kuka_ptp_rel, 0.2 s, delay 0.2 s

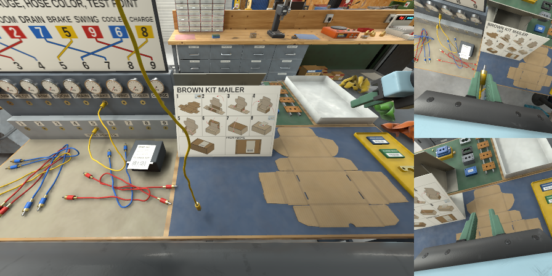R joints 85 77 -44 111 -104 84 -149, 503 -441 308, 58 0 -82, 0 -100 0, 27. L joints 154 18 -85 72 -63 114 -118, 427 101 572, 24 1 -97, 2 -100 -1, 14. Torso joints 476. Base. Head 0 47. Camera 144 0 547, 68 0 -73, 0 -100 0

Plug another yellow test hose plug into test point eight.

L: GRIP(0.0)
